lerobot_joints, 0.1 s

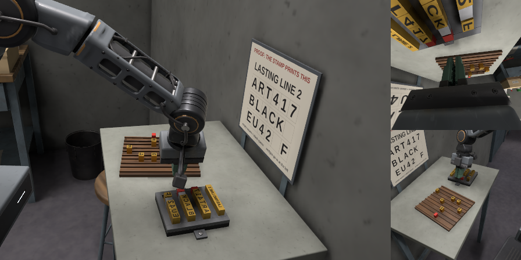R joints -6 35 91 26 57 -106, 548 125 932, -5 36 -93, -99 -13 1, 4. Torso joints 477. Camera 512 -533 1369, 9 89 -45, 99 -6 8
{"j1.pos": -6.5, "j2.pos": 34.9, "j3.pos": 91.4, "j4.pos": 25.8, "j5.pos": 57.3, "j6.pos": -105.5, "grip.pos": 4, "t1.pos": 476.8}

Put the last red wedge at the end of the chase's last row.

{"j1.pos": -10.4, "j2.pos": 33.0, "j3.pos": 93.6, "j4.pos": 24.3, "j5.pos": 52.6, "j6.pos": -92.0, "grip.pos": 24, "t1.pos": 476.9}
